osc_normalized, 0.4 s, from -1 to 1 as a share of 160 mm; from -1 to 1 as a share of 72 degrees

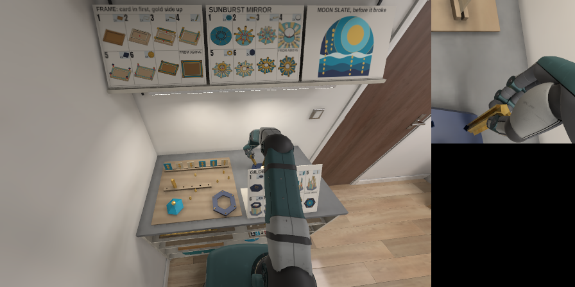R 716 -78 942, -15 -44 -89, 75 53 -39, 5, tips 15 37 124, 24 56 125, 6 56 125. Base. Camera 23 174 1706, 74 1 -68, 1 -100 0

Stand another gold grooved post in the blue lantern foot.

[0.000, -0.005, -0.056, 0.002, -0.006, -0.007, 1.00, 0.000, 0.000, 0.000, 0.000, 0.000, 0.000, 0.000, 0.000, 0.000, 0.000, 0.000, 0.000]
